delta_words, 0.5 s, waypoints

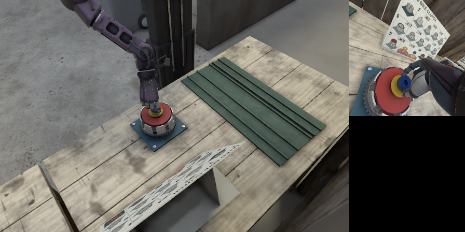R -106 666 579, 0 100 1, 12 1 -99, 14, tips 2 20 105, 23 56 105, 5 38 59, -9 34 52, -18 33 47. Base. Camera 792, -4 78 62, 100 5 0

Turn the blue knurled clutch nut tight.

R up 1 tipaway 0 close 11t514505499i490497499m500500500r500500500l501500499 B500500500
